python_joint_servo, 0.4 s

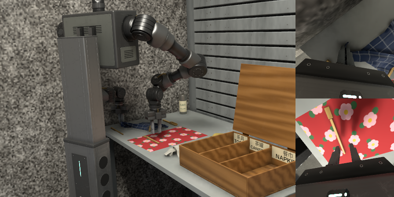R joints 56 22 -118 115 -63 -46 119, 256 -169 61, 0 1 -100, 87 -50 0, 30. L joints -3 5 -18 97 6 -88 31, 397 205 27, 10 4 -99, 34 -94 0, 3. Torso joints 945. Base. Camera -1256 -1229 639, 79 58 -21, 58 -81 -6
right.servo_j([0.980, 0.391, -2.065, 2.007, -1.107, -0.795, 2.084])
right.gripper.move(0.030)
left.servo_j([-0.056, 0.084, -0.308, 1.691, 0.112, -1.530, 0.548])
left.gripper.move(0.003)
torso.move(0.945)
base.move(0.000, 0.000, 0.000)

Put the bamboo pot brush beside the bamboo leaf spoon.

right.servo_j([1.020, 0.256, -1.959, 1.823, -1.179, -0.647, 2.228])
left.servo_j([-0.056, 0.084, -0.307, 1.691, 0.111, -1.530, 0.547])
left.gripper.move(0.006)
